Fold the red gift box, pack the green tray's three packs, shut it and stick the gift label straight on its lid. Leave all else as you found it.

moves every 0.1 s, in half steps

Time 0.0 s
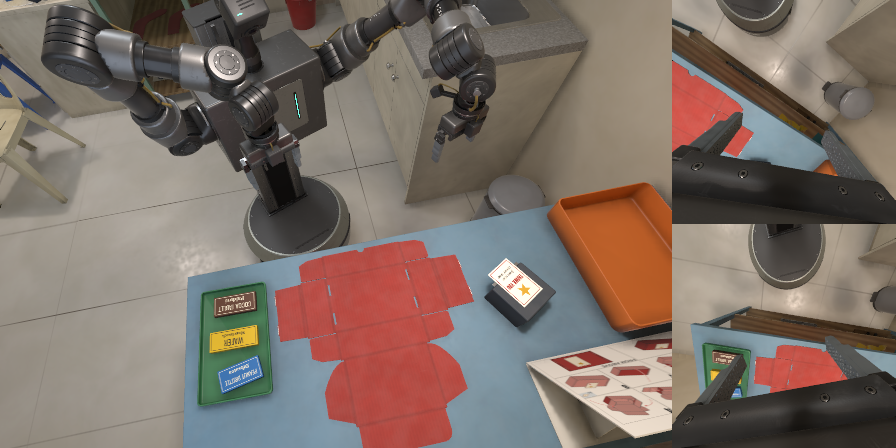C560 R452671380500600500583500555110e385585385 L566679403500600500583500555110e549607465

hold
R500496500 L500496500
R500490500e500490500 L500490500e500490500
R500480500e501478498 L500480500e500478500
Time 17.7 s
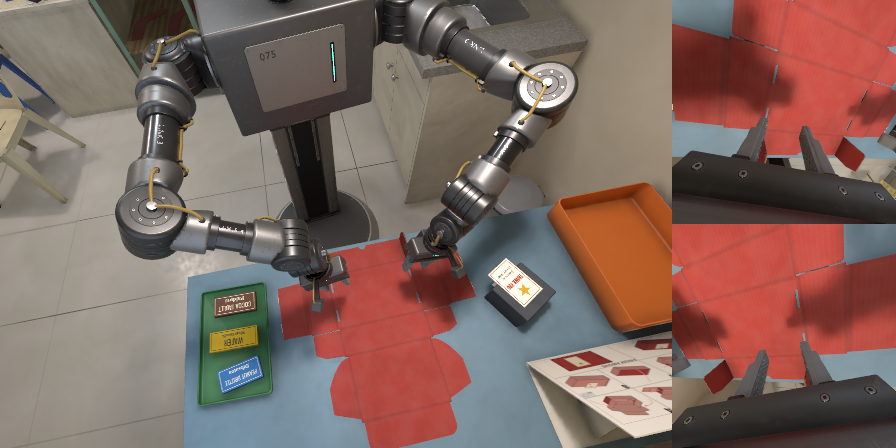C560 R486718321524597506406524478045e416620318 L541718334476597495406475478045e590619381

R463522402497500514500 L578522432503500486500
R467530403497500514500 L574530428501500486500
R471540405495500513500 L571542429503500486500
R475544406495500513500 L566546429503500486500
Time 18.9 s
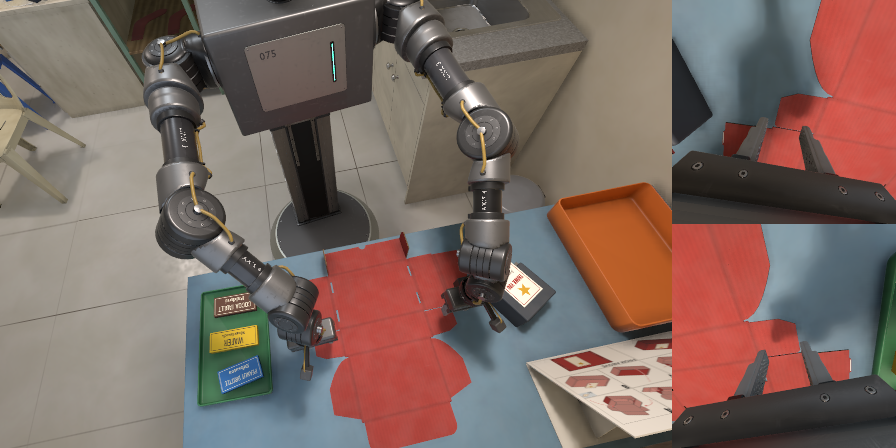C560 R476730290509600502403509477045e428627321 L564730310491600498403491477045e566630367

hold
hold
R496522499499502502500 L498520495500502500500
R493544497499504502500 L495540490
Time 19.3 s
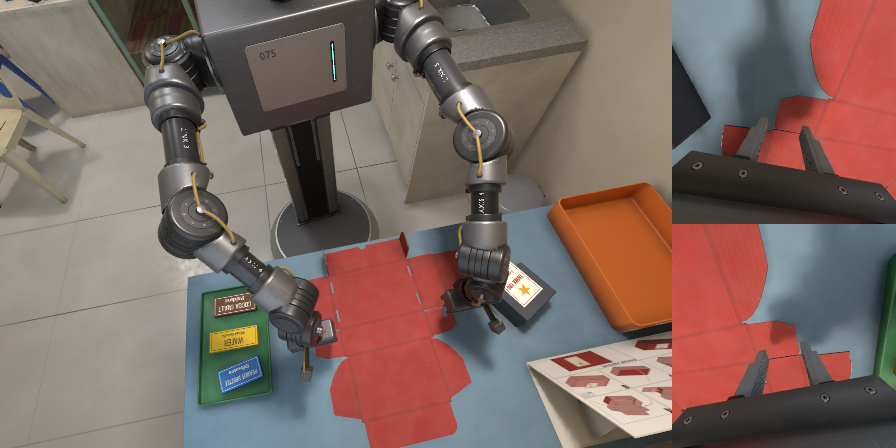C560 R476733290508600502403508478045e429628321 L564733310491600498403491478045e565632367

R494552498 L491550490500502500500
R499542497 L493542491
R504528501 L493526495
R507514505 L494514500e477524499
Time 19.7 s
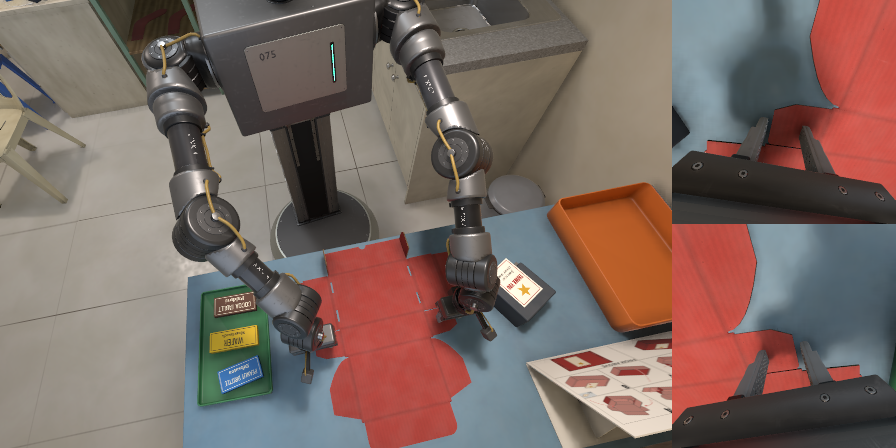C560 R475740289508600502402508479045e432635323 L562740308491600498403491479045e556641366

R515506506 L488506497e484512498
R520506508 L482504497e490504498
R517502505502500494500 L482500497500502504500e503496499
R513498505503500488500 L493496497498502510500e516492502
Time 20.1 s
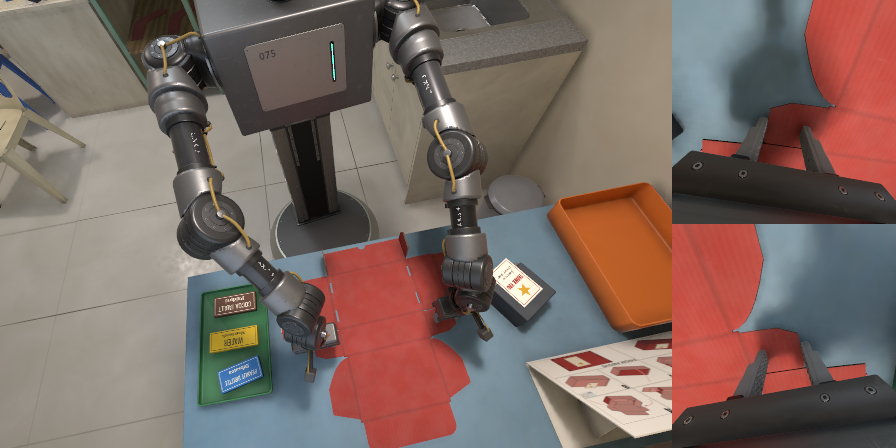C560 R477740289508600502402508480046e433636324 L560740308491600498403491479046e554642366

R511492504505500483500 L494490498496500516500e529492507
R511486504506498479500 L492486499495500519500e537492510
R510480502506498474500 L492482499494500526500e542490512
R511476504505500470500 L490478498493500529500
